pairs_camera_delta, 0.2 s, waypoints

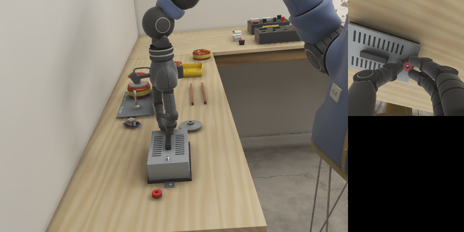R -14 21 999, 9 91 40, -22 -37 90, 8, tips 0 -16 177, 15 15 178, -15 15 178. Camera 494, -9 -91 -40

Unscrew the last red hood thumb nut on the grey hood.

position x=+1 y=-1 z=+1 rotation rx=-1.9 ry=-23.8 rz=-10.3 grip=-8 thumb thumb_x=+0 thumb_y=+10 thumb_z=-4 index index_x=+0 index_y=-7 index_z=-3 middle middle_x=+0 middle_y=-8 middle_z=-3
